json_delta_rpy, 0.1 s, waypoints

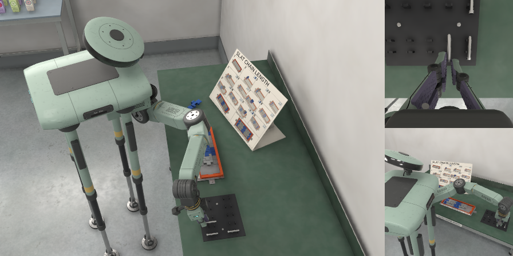R 216 -634 932, 26 -8 -96, -30 -95 0, 7. Base. Camera -173 -1364 2349, 29 62 -73, 90 -43 -1

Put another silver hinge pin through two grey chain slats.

{"arm": {"position": {"x": 9.7, "y": 33.0, "z": 7.9}, "rotation": {"roll": 0.2, "pitch": 0.1, "yaw": -0.2}, "grip": 0.00}, "base": {"forward": -0.4, "left": 0.0, "turn_left": 0.0}}
